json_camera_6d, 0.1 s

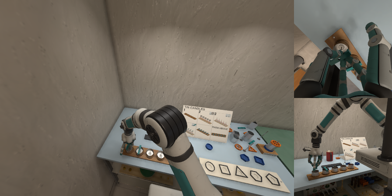R -145 368 799, -7 80 60, 98 18 -11, 12, tips 0 -14 146, 89 -29 145, 8 12 146, -8 12 146, -90 -29 144. Base. Camera 1709, 0 -81 -59
{"arm": {"position": [-0.145, 0.368, 0.799], "rotation": [0.194, -0.578, 0.793, 0.978, 0.175, -0.112], "gripper": 0.012, "thumb": [0.000, -0.014, 0.146], "index": [0.089, -0.029, 0.145], "middle": [0.008, 0.012, 0.146], "ring": [-0.008, 0.012, 0.146], "little": [-0.090, -0.029, 0.144]}, "base": [0.000, 0.000, 0.000]}

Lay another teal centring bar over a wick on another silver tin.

{"arm": {"position": [-0.146, 0.368, 0.800], "rotation": [0.195, -0.574, 0.795, 0.980, 0.153, -0.129], "gripper": 0.000, "thumb": [0.000, -0.007, 0.142], "index": [0.090, -0.029, 0.145], "middle": [0.006, 0.006, 0.143], "ring": [-0.006, 0.006, 0.143], "little": [-0.090, -0.030, 0.144]}, "base": [0.000, 0.000, 0.000]}
